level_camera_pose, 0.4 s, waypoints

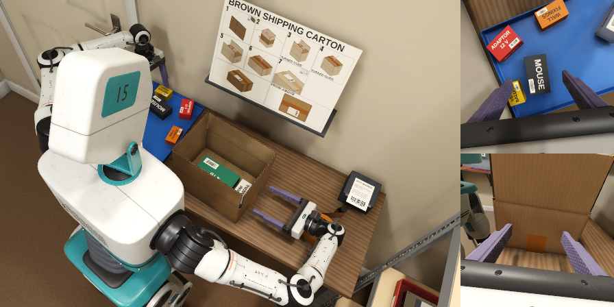R 232 1202 569, -80 24 55, 56 0 83, 100. L -190 1177 1016, 16 98 -14, -65 0 -76, 99. Base. Camera 1293, 8 84 53, 100 -9 0
R558800392420524555556500583100 L453794504516598486435500424099 B500500500

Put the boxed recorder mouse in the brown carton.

R558800392420524555556501583100 L452795504516598487435500424099
